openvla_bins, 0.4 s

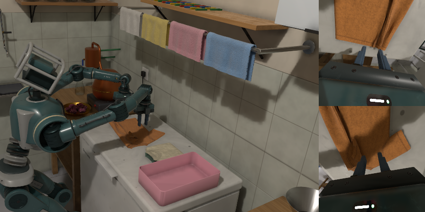R -97 102 1913, -10 92 37, 83 -12 54, 34. L -244 30 2066, -19 93 32, -83 2 -55, 34. Base. Camera 927, 8 -92 -39

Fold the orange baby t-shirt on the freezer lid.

130 123 127 130 130 125 78 131 122 127 130 130 124 79 128 128 128
